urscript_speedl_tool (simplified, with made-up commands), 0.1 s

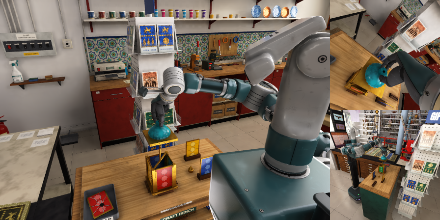R -31 358 704, 0 100 1, -40 -1 91, 20, tips 15 28 124, 24 64 125, 6 63 125, -10 43 56, -22 42 51. Base. Camera 1482, -1 40 92, 100 2 0

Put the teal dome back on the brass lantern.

speedl(in_tool([0.015, -0.036, 0.084, 0.00, 0.00, 0.00]), a=5)
rq_move(240)
set_thumb([0.000, 0.000, 0.000])
set_index([0.000, 0.000, 0.000])
set_middle([0.000, 0.000, 0.000])
set_ring([0.000, 0.000, 0.000])
set_little([0.000, 0.000, 0.000])
set_base([0.000, 0.000, 0.00])
